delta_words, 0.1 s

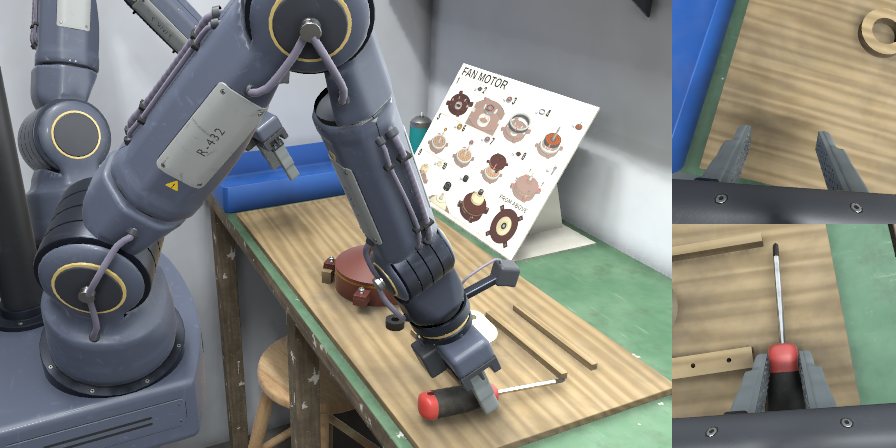R 172 533 691, 42 90 15, 34 0 -94, 27. L -101 432 1231, 40 88 25, 54 0 -84, 59. Base. Camera 568, 0 41 91, 100 0 0

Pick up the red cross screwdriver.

R left 3 up 21 away 2 cw 1 tipleft 1 close 27 L right 5 up 6 near 20 cw 2 tipright 1 B500500500
